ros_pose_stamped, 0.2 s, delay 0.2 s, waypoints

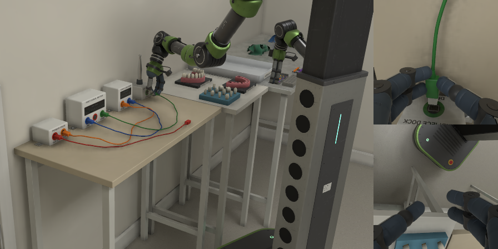R 334 -213 124, -15 29 -94, -69 65 31, 27, tips 0 -22 146, 12 22 147, -12 21 147. L 648 221 40, 9 -10 -99, -31 94 -12, 7, tips 0 9 144, 12 -13 146, -12 -17 147. Base. Camera -1089 1409 769, 72 -57 -39, -60 -79 5
right_pose: {position: {x: 0.3342, y: -0.2127, z: 0.1235}, orientation: {x: 0.381, y: -0.909, z: -0.167, w: 0.014}}
right_gripper: {position: 0.0265}
right_thumb: {thumb_x: 0.0000, thumb_y: -0.0221, thumb_z: 0.1455}
right_index: {index_x: 0.0115, index_y: 0.0216, index_z: 0.1465}
right_middle: {middle_x: -0.0115, middle_y: 0.0215, middle_z: 0.1467}
left_pose: {position: {x: 0.6485, y: 0.2211, z: 0.0404}, orientation: {x: -0.161, y: 0.985, z: -0.057, w: 0.036}}
left_gripper: {position: 0.0072}
left_thumb: {thumb_x: 0.0000, thumb_y: 0.0094, thumb_z: 0.1442}
left_index: {index_x: 0.0115, index_y: -0.0131, index_z: 0.1462}
left_middle: {middle_x: -0.0115, middle_y: -0.0167, middle_z: 0.1470}
base: {forward: 0.0000, left: 0.0000, turn_left: 0.000}

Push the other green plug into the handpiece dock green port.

right_pose: {position: {x: 0.3346, y: -0.2122, z: 0.1235}, orientation: {x: 0.378, y: -0.911, z: -0.167, w: 0.014}}
right_gripper: {position: 0.0272}
right_thumb: {thumb_x: 0.0000, thumb_y: -0.0225, thumb_z: 0.1456}
right_index: {index_x: 0.0115, index_y: 0.0226, index_z: 0.1467}
right_middle: {middle_x: -0.0115, middle_y: 0.0218, middle_z: 0.1470}
left_pose: {position: {x: 0.6555, y: 0.2260, z: 0.0404}, orientation: {x: -0.158, y: 0.984, z: -0.077, w: 0.025}}
left_gripper: {position: 0.0000}
left_thumb: {thumb_x: 0.0000, thumb_y: -0.0088, thumb_z: 0.1351}
left_index: {index_x: 0.0115, index_y: 0.0014, index_z: 0.1401}
left_middle: {middle_x: -0.0115, middle_y: 0.0009, middle_z: 0.1399}
base: {forward: 0.0000, left: -0.0006, turn_left: -0.001}
